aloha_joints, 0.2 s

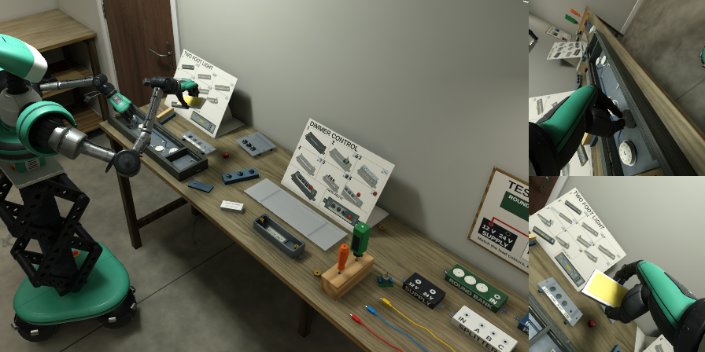R joints 54 48 -20 103 52 -75 3, 597 -280 1162, 35 -3 -94, 88 35 32, 51, tips 14 14 124, 23 79 126, 7 80 125, -10 43 56, -22 42 51. L joints 44 47 -48 107 75 -61 -54, 487 103 928, 35 0 -94, 0 100 0, 0, tips 15 -36 125, 17 -53 126, 6 -44 74, -10 -40 66, -21 -39 60. Torso joints 302. Base. Camera -429 -1843 2232, 53 57 -62, 74 -67 2
[0.773, 0.819, -0.832, 1.868, 1.310, -1.067, -0.946, 0.00, 0.015, -0.036, 0.125, 0.017, -0.053, 0.126, 0.006, -0.044, 0.074, -0.010, -0.040, 0.066, -0.021, -0.039, 0.060, 0.937, 0.831, -0.342, 1.790, 0.912, -1.318, 0.054, 0.53, 0.014, 0.014, 0.124, 0.023, 0.079, 0.126, 0.007, 0.080, 0.125, -0.010, 0.043, 0.056, -0.022, 0.042, 0.051, 0.302, 0.000, 0.000, 0.000]

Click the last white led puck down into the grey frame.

[0.770, 0.822, -0.829, 1.870, 1.312, -1.065, -0.942, 0.00, 0.015, -0.041, 0.125, 0.017, -0.050, 0.125, 0.006, -0.044, 0.074, -0.010, -0.040, 0.066, -0.021, -0.039, 0.059, 0.938, 0.831, -0.342, 1.791, 0.913, -1.318, 0.055, 0.37, 0.015, 0.035, 0.121, 0.022, 0.069, 0.124, 0.006, 0.070, 0.123, -0.011, 0.042, 0.056, -0.021, 0.042, 0.051, 0.302, 0.000, 0.000, 0.000]
